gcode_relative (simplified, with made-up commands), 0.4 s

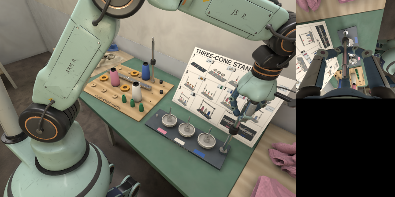R 293 -457 1015, 0 0 -100, -65 76 0, 9, tips 0 -13 146, 10 6 146, -11 7 146. Base. Camera -157 -409 1397, 62 42 -66, 55 -84 -1

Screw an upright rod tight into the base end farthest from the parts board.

G91 G1 X-0.2 Y0.2 Z-0.3 A0.0 B0.0 C30.0 S17.4
M100 (thumb) 0.0 -6.8 1.4
M100 (index) 6.3 3.4 1.9
M100 (middle) -5.6 4.4 1.8
